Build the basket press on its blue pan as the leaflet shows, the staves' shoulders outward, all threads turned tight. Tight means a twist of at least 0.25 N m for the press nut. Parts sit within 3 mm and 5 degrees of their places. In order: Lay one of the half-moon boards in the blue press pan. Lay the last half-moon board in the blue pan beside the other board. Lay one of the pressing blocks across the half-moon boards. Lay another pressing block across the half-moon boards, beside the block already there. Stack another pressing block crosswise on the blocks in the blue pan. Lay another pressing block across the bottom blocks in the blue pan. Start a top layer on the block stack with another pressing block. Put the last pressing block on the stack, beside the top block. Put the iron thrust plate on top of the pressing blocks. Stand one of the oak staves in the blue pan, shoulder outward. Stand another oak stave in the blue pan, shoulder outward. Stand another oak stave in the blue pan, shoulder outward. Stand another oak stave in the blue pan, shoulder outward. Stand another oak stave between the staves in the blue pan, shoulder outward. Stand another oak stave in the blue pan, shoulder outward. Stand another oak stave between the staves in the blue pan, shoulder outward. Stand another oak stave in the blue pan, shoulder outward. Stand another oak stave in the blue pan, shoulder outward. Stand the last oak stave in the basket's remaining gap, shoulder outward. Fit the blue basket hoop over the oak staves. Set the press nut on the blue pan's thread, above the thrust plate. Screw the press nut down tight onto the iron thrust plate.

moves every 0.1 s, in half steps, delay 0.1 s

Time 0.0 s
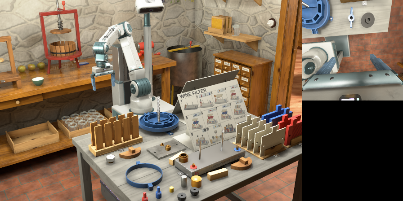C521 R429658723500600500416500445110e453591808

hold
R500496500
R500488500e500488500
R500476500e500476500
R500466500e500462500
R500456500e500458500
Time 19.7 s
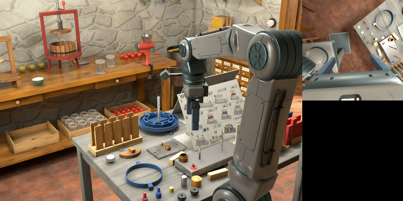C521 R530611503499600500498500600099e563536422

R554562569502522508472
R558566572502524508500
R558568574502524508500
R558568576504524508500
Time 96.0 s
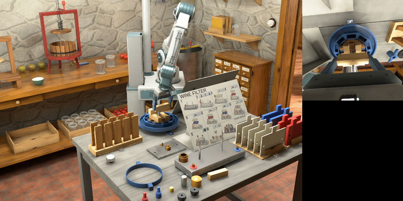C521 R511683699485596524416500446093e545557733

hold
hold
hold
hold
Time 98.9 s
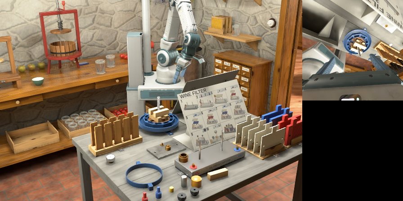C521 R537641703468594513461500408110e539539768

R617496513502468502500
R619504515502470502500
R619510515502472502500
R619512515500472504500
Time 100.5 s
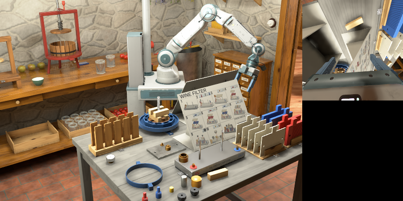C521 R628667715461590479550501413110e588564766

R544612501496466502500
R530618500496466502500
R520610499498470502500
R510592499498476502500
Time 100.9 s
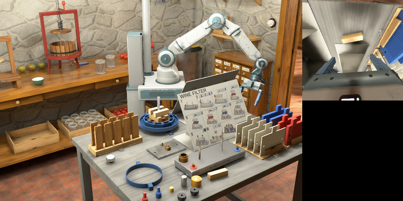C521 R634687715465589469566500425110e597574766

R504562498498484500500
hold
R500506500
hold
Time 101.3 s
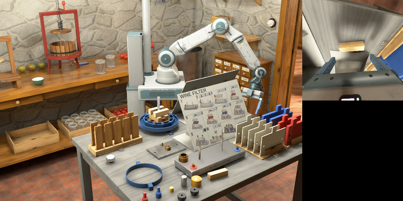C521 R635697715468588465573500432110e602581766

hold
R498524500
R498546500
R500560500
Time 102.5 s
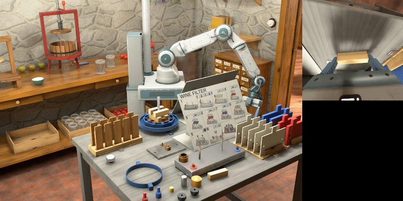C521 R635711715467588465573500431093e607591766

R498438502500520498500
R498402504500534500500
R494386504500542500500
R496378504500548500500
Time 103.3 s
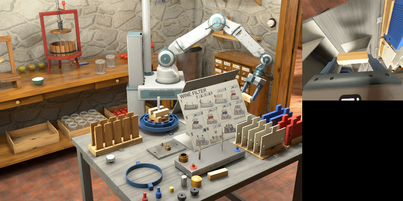C521 R634673716456588485531500405093e597575765

R498378506500550500500
R496378506500550500500
R488382505502552500500
R462394504502558502500
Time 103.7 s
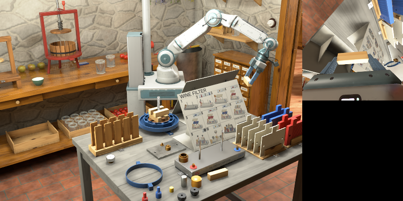C521 R634648718454589501497500400093e592569764

R434412502500564502500
R406446500500562502500
R390476498500558500500
R384498497502552500500
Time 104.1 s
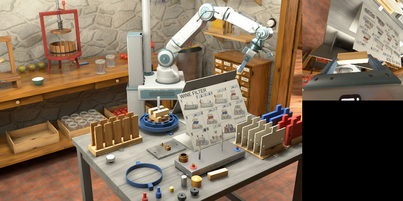C521 R620633718458588520457500410093e582560763

R382504495500550500500
R382506495500548500500
R382506495500548500500
R384506495500548500500
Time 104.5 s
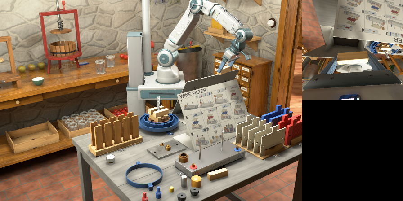C521 R596634717468588534428500430093e568550763

R384506495500548502500
R384506495500548500500
R384508493500548500500
R384506493500548500500
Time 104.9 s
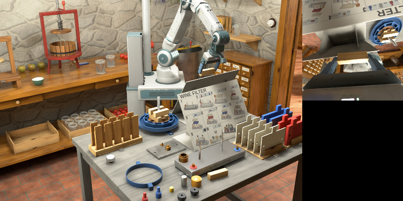C521 R573635716481589542409500458093e556544764

R386506493502546502500
R388506493500548502500
R386508491500548500500
R384506491500548500500
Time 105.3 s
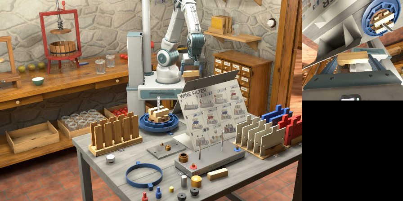C521 R547637714498588547400500495093e544541763

R384506491500548500500
R388510489500548502500
R390520490500550502500
R403542488500556502500
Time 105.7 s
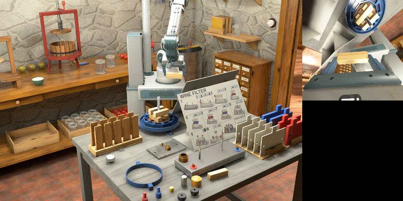C521 R527639712512588546403500524093e539541760

R418568489500562500500e500532426
R448594491500560500500
R476610493500556500500
R496618496500550502500
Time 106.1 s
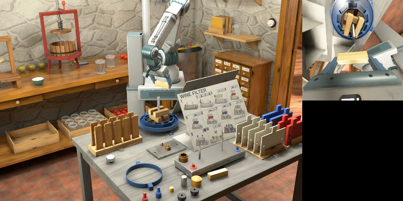C521 R513654710529588538421500561093e539547746

R502616496500548502500
R502602496498538502500
R502580496498528500500
R502544498498516500500
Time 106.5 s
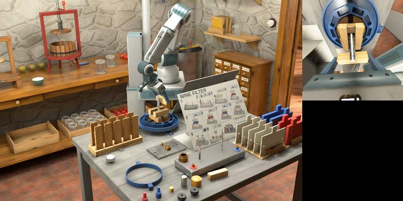C521 R513676709538588527442500582093e538557730

R500516500
R500500500
hold
hold
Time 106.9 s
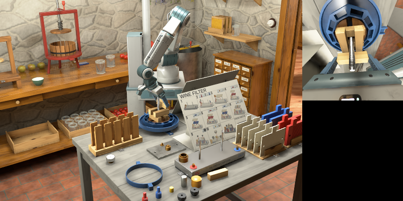C521 R513680709540588525447500584093e537560726

hold
R496506498
R492514496500498502500
R492518496
R496514498
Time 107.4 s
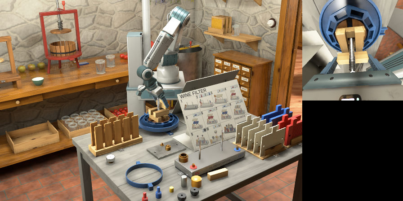C521 R512681709539588525446500584093e537561725

R498508500
hold
R500504500
hold
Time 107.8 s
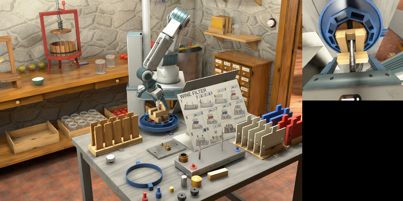C521 R512682708539588526446500584093e537563723

hold
R500504500500502500513
hold
hold
hold
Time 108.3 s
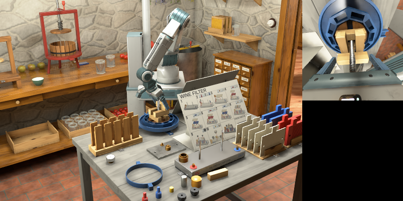C521 R512683708540588525446500584106e536563723

R500484500500498502500
R498458500500496502500
R500430502500480500500
R504408506498454500500
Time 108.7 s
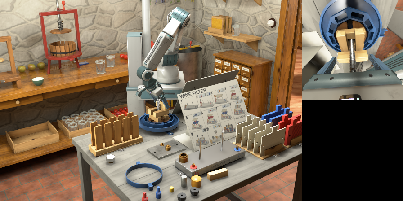C521 R511680708538589526445499584106e537561726

R510398505498432502500
R520398503498422502500
R532406502498420502500
R544416501498420502500
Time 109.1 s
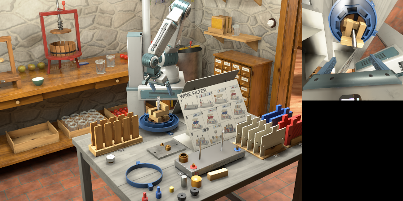C521 R513660709525589537417500556106e540550740

R558424497498418502504
R570434496498418500500
R575446492498426500500
R568460494498440500500
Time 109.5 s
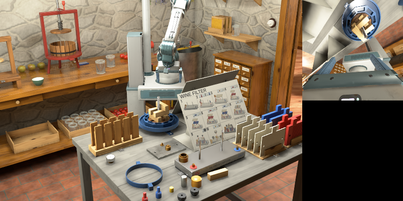C521 R524645709501591542400500504110e542543755

R550476495500458500500
R526490500
hold
hold
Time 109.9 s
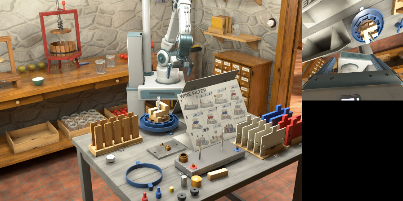C521 R535639708488591540404499472110e543542761

R498500500
B499500501
B493500508
B482500522
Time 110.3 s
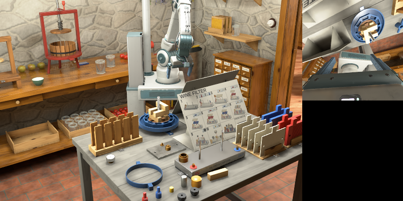C521 R535639708488591541404500473110e543542761

B469499540
R498500502 B456498556
B447497567
R500500500500498500500 B440496574
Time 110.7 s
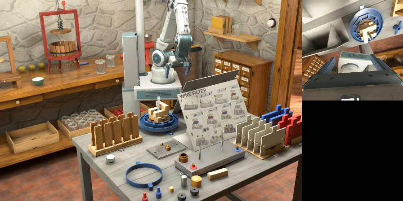C521 R532639710485591539407500464110e535542764

B438495577
B438495577
B442496570
B449497560
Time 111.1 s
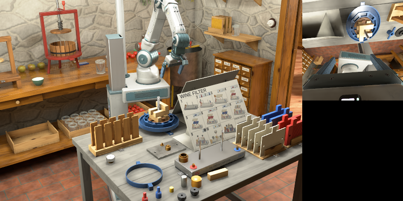C521 R524639715476591535417500445110e516542768

B459498548
R502500500 B472499535
B485499518
R502500500 B492499500
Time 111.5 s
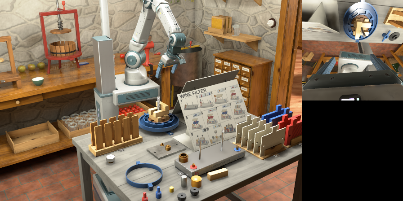C521 R517639717472591531426500433110e501542769

B487500483
B475500466
R494500496500502498500 B462501450
B451502437
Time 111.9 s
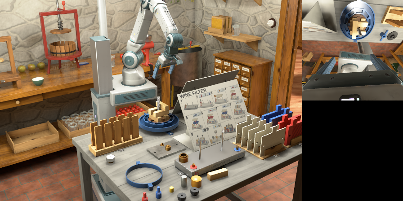C521 R510639714472591532424499435110e496542765

R496500498 B443504426
B438504420
B436505418
B437505420
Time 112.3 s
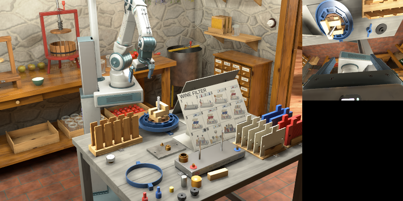C521 R477639697479591537413500451110e472542751

B440505423
B446504432
B455503444
B466502458
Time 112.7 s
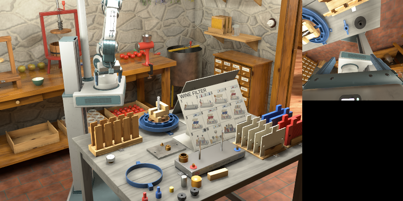C521 R436639686488591540404500470110e443542740

R506500502 B478501474
B491501489
B505501491
B520501479
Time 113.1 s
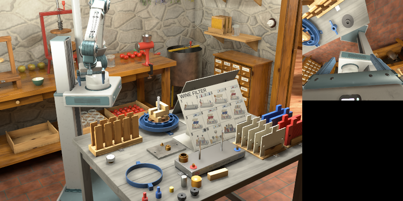C521 R419639685492591541402500479110e431542738

B533500460
R502500498 B544499442
B552497430
B559496422
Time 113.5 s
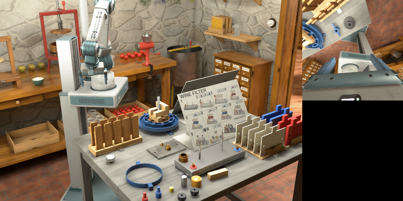C521 R423639682495591541401500487110e439542734

B562496418
B563495419
R498500500 B561495422
B556496428
